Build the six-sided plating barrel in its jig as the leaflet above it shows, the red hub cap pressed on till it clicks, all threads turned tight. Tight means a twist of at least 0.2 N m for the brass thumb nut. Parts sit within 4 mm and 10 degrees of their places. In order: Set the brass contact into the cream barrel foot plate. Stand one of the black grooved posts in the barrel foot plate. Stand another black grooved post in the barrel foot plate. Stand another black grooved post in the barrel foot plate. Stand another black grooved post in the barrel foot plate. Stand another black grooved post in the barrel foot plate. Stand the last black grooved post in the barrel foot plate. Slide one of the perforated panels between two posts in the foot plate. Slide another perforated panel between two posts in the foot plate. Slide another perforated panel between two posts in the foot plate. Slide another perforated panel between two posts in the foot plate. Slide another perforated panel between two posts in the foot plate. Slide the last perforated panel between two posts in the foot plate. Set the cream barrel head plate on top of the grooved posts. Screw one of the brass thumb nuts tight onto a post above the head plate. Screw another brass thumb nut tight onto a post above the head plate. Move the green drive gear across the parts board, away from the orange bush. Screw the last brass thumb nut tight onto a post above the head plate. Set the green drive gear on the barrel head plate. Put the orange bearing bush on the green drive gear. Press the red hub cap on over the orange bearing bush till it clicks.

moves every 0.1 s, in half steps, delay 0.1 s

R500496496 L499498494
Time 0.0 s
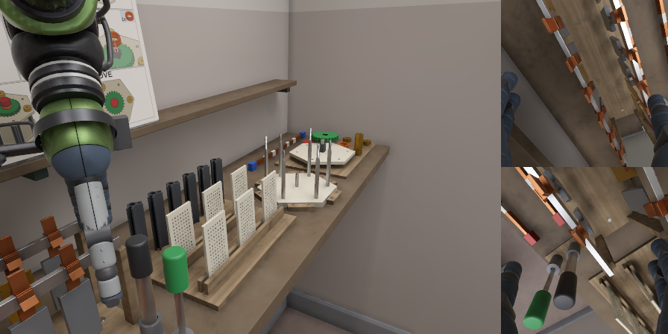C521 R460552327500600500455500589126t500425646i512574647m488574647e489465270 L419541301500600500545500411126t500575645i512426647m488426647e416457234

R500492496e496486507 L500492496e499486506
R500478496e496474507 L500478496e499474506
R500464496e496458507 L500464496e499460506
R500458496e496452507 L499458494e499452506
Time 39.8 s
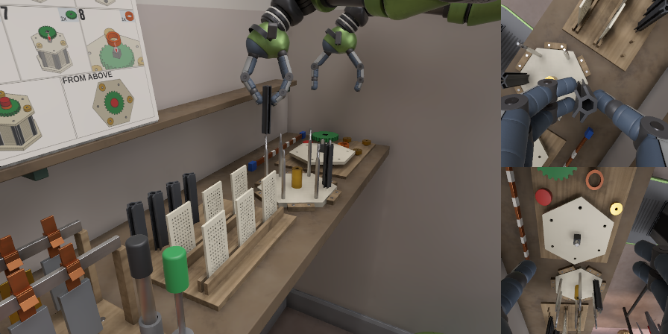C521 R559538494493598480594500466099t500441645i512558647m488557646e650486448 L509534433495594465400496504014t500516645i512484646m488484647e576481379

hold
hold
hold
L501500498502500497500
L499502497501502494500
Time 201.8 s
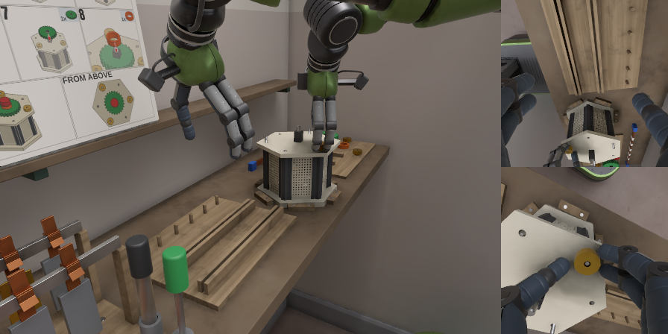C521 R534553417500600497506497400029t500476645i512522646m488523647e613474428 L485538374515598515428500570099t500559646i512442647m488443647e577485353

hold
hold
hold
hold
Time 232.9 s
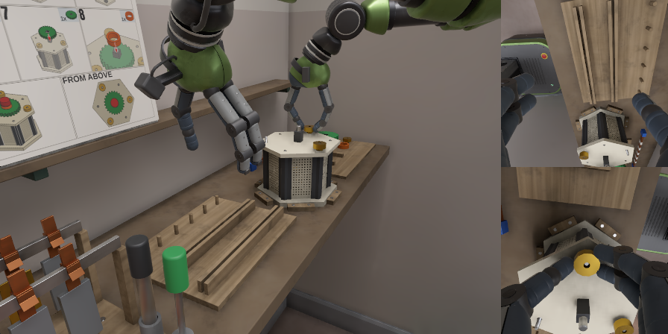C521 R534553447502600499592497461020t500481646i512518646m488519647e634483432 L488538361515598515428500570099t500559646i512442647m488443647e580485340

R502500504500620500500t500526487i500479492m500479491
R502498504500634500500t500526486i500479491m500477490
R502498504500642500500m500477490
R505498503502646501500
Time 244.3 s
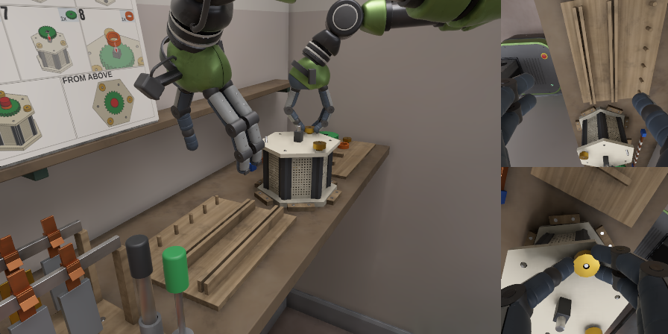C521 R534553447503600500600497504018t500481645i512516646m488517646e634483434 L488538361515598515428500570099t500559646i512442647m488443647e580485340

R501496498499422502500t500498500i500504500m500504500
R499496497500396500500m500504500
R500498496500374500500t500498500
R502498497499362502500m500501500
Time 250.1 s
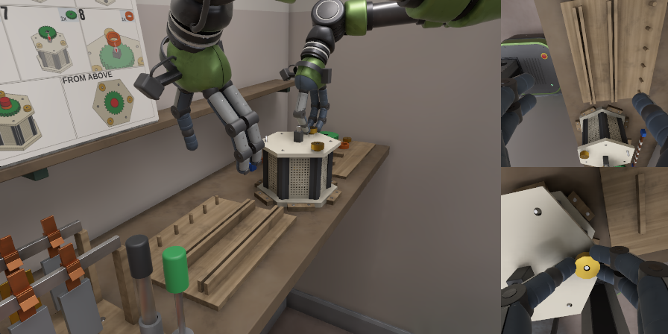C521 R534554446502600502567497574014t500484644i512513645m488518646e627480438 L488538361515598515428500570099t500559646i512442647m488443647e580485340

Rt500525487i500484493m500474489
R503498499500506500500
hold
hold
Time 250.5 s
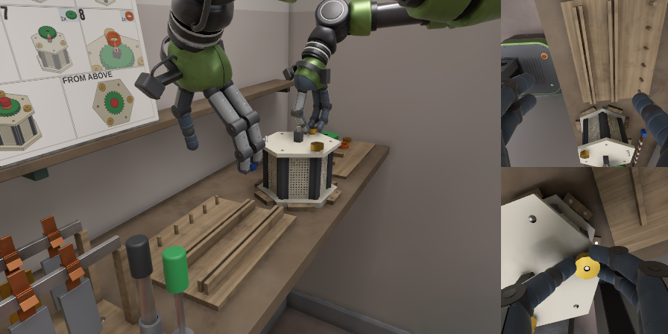C521 R534554446502600501574498567014t500484644i512513645m488519646e629481437 L488538361515598515428500570099t500559646i512442647m488443647e580485340

R505496496502480501500t500519491i500488495m500479492
R508494495502460501500t500507498i500496499m500493498
R508494495500446500500t500499500i500501500m500501500
R508496495500440500500t500498500i500501500m500502500
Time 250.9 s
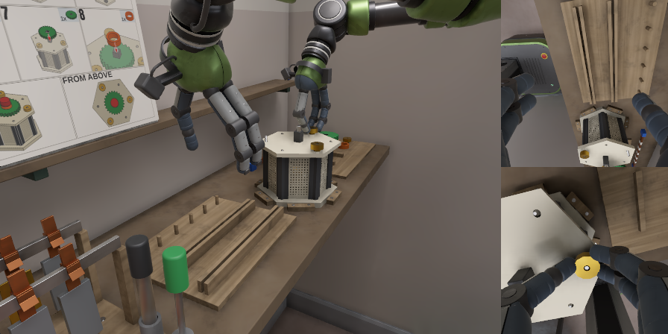C521 R534553446502600503564497577016t500483644i512514646m488519647e628480437 L488538361515598515428500570099t500559646i512442647m488443647e580485340

R507496497499438502500t500497499i500502499m500504500
R506498499499442502500i500501499m500504500
R504498500498460499500t500499500m500502500
Rt500499500
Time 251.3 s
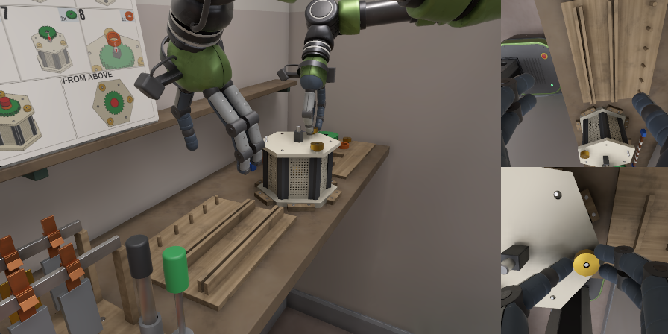C521 R535553446500600503534498594023t500480644i512518646m488522647e624478439 L488538361515598515428500570099t500559646i512442647m488443647e580485340

Rt500500501
R503498499500498500500t500501500
R503498499
hold
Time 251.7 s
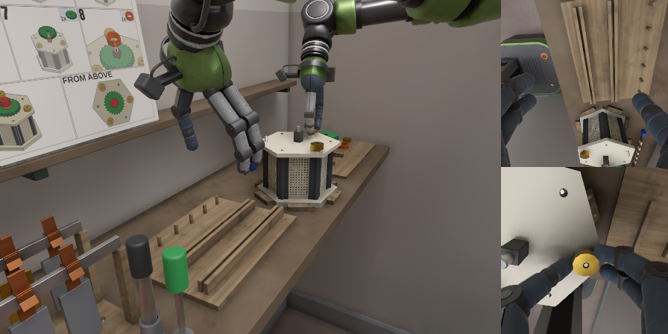C521 R535553446501600502528498596023t500480644i512518646m488523647e622478439 L488538361515598515428500570099t500559646i512442647m488443647e580485340

Rt500501501i500502501m500496500
R503498499500502500500t500502501m500495500
R506498499500504500500m500495500
R506498499500506500500t500504500m500495500
R504498500500506500500t500499500m500495500
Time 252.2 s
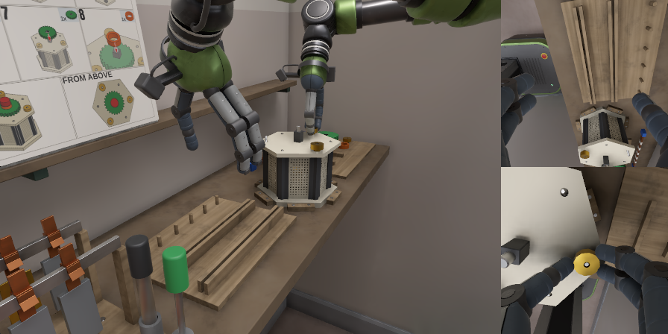C521 R535553445501600502529498596021t500481645i512520647m488519647e622478439 L488538361515598515428500570099t500559646i512442647m488443647e580485340

R503498499500506500500t500499500m500499500
R503500499500506500500t500511496i500491497m500492497
R503500499499508502500t500522491i500483494m500484493
R503500499499512502500t500519492i500485495m500485494
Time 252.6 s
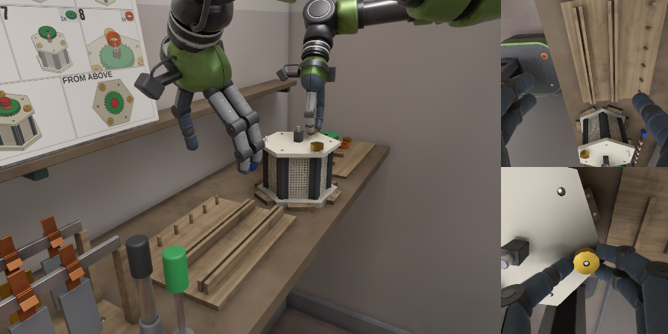C521 R535553445501600502533498594017t500483645i512519646m488516647e623478439 L488538361515598515428500570099t500559646i512442647m488443647e580485340

R502500501500520500500i500485495m500485494
R502500501500528500500t500520491i500483494m500483493
R502500501500544500500t500523488i500481492m500480491
R502500501502556501500t500525486i500479491m500478490
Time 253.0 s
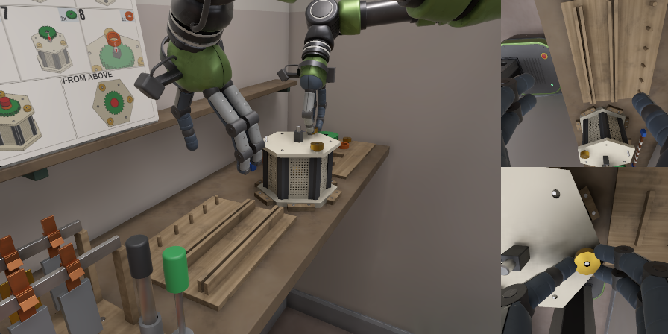C521 R535553445501600502542498591016t500484645i512518646m488516646e624479439 L488538361515598515428500570099t500559646i512442647m488443647e580485340

R502500501502558501500t500526486i500478491m500477490
R502498501499552502500
R501498503499534502500
Ri500476490m500483492
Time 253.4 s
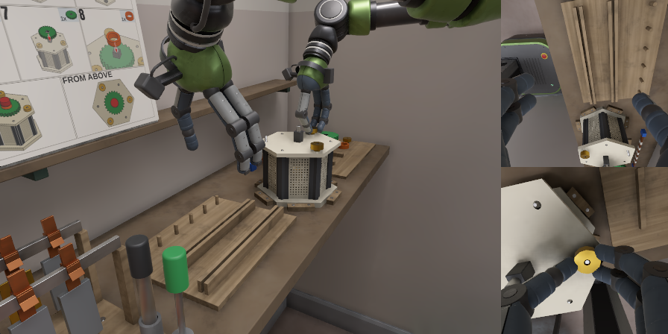C521 R536553445502600502568497573013t500485644i512518646m488512645e629481437 L488538361515598515428500570099t500559646i512442647m488443647e579485340

Ri500476489m500486493
hold
R500498504
R500498504502498501500t500520491i500481493m500489495
R499496506502482501500t500507497i500493498m500496498
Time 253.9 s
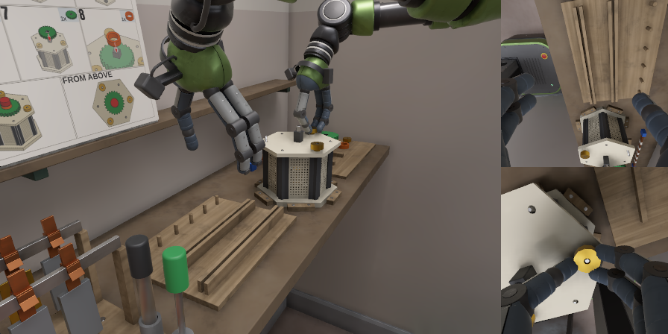C521 R535553445502600501573498568013t500485644i512519646m488511645e630481436 L488538361515598515428500570099t500559646i512442647m488443647e579485340

R497496508500462500500t500499500i500501500m500501500
R497496508499448502500t500498500i500502500m500502500
R499496506499442502500t500497500i500503500m500503500
R501498503500440500500t500497500i500503500m500504500
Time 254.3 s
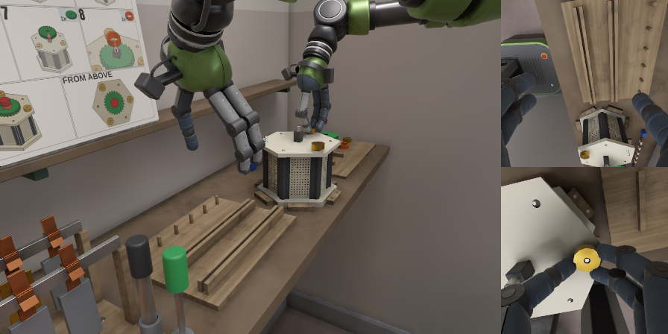C521 R535553445502600502560497580016t500483644i512521647m488512645e627480438 L488538361515598515428500570099t500559646i512442647m488443647e579485340

R502496501500442500500t500497500
R502496501500458500500t500499500i500500499m500503500
R503498499i500499500
hold
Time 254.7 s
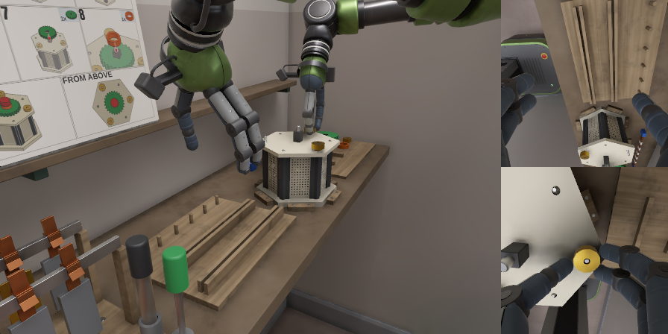C521 R535553446501600503532497595023t500480644i512523647m488516645e622478439 L488538361515598515428500570099t500559646i512442647m488443647e580485340

R503498499
Rm500499500
Rt500501502i500496500m500499502
R501498503t500502502i500495500m500498502
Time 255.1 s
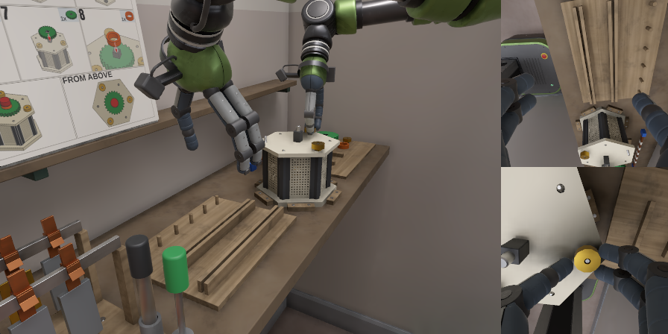C521 R535553446501600503529497596023t500480644i512523647m488517645e622478439 L488538361515598515428500570099t500559646i512442647m488443647e580485340

R498500503500504500500i500499500m500497501
Rt500505500m500495500
R499500502500506500500t500502499i500498499m500499499
R502498501499506502500t500511496i500491497m500492497
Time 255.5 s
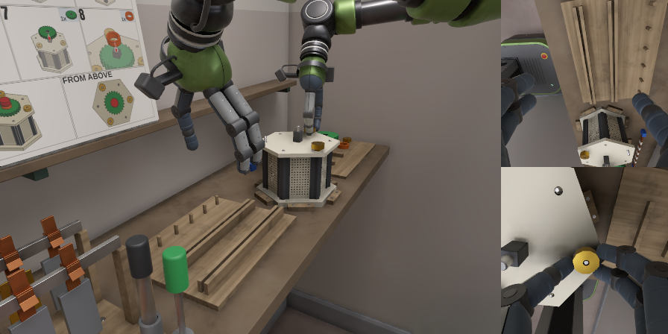C521 R535553446501600503531497595019t500482646i512521647m488515647e621477440 L488538361515598515428500570099t500559646i512442647m488443647e580485340

R502498501499506502500t500520490i500483494m500484493
R502498501500508500500t500529484i500476491m500476489
R502498501500512500500t500523488i500481493m500481491
R502498501500520500500t500522489i500482493m500481492
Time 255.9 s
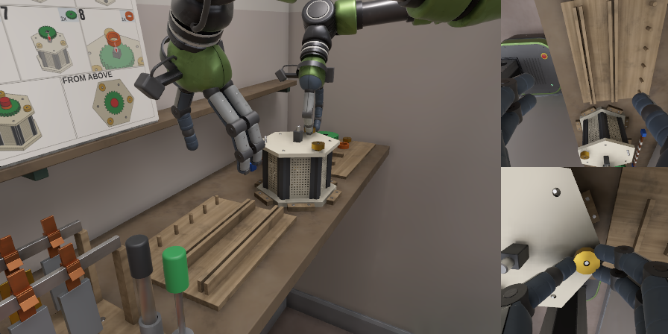C521 R535553446501600502534497594014t500484644i512518646m488514646e622478439 L488538361515598515428500570099t500559646i512442647m488443647e580485340

R500498500499528502500t500524487i500480492m500479490
R500498500499544502500t500527485i500478491m500477489
R500498500500556500500
R500498500500560500500
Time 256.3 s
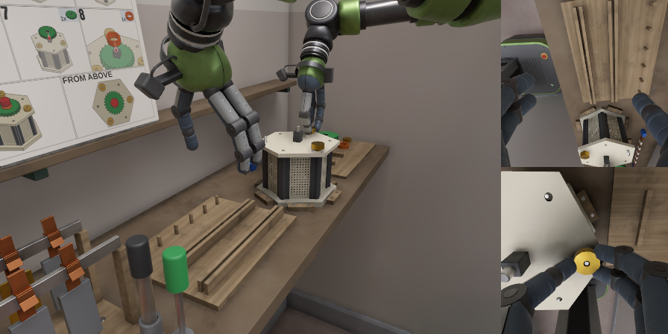C521 R534553446501600502548498588015t500484644i512518646m488514646e624479439 L488538361515598515428500570099t500559646i512442647m488443647e580485340

R500498500499552502500
R501498503501534503500
R501498503501518503500
R500498504t500525487i500475489m500485493
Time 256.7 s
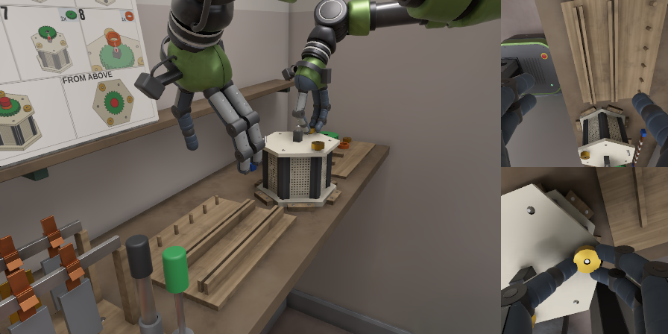C521 R535553446502600501573498569011t500485644i512519646m488509644e629481437 L489538361515598515428500570099t500559646i512442647m488443647e579485340

hold
hold
R499496506500480500500t500513494i500487495m500493497
R497494508500460500500t500501500i500499500m500499500
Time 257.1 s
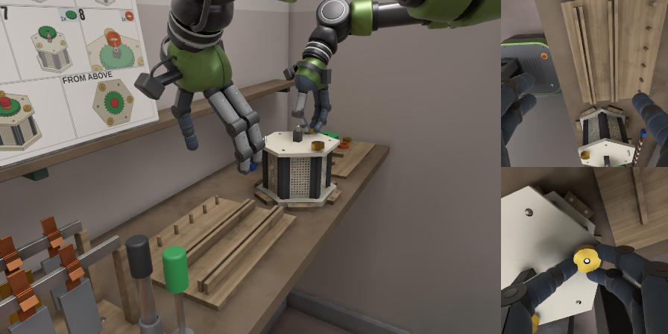C521 R535554446502600502574498567011t500485644i512519646m488509644e629481437 L488538361515598515428500570099t500559646i512442647m488443647e579485340

R497494508500446500500t500499500i500501500m500501500
R497494508499442502500t500498500i500502500m500503500
R496496507499440502500t500497500i500503500m500505500
R497496505499442502500t500497500i500503500m500506501
